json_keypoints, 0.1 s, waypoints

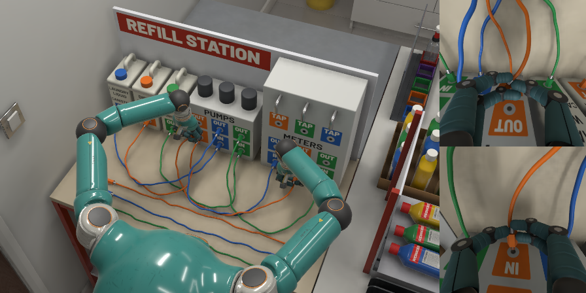R 621 -152 50, 20 -9 -97, -6 99 -11, 4, tips 0 -13 132, 12 4 130, -12 11 132. L 613 247 126, 18 1 -98, -2 100 1, 0, tips 0 6 131, 12 -8 133, -12 5 122. Base. Camera -492 -436 1623, 57 29 -77, 42 -91 -3
{"right": {"points": [597.1, -140.2, 167.4, 622.0, -163.4, 51.7, 620.6, -139.6, 49.1], "thumb": [0.0, -13.2, 131.7], "index": [11.5, 4.3, 130.5], "middle": [-11.5, 11.3, 132.1]}, "left": {"points": [590.7, 245.4, 244.5, 612.3, 256.6, 126.6, 612.8, 236.6, 126.4], "thumb": [0.0, 6.1, 131.4], "index": [11.5, -7.8, 133.2], "middle": [-11.5, 5.2, 122.5]}, "base": [0.0, 0.0, 0.000]}

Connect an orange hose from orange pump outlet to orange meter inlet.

{"right": {"points": [600.7, -140.6, 162.8, 625.6, -161.9, 46.9, 624.4, -142.1, 44.7], "thumb": [0.0, 13.8, 107.7], "index": [11.5, -14.1, 116.0], "middle": [-11.5, -14.2, 114.6]}, "left": {"points": [595.6, 245.9, 242.5, 617.6, 256.9, 124.6, 617.7, 236.9, 124.4], "thumb": [0.0, -15.9, 111.2], "index": [11.5, 15.6, 117.4], "middle": [-11.5, 10.1, 122.2]}, "base": [0.2, 0.4, 0.000]}
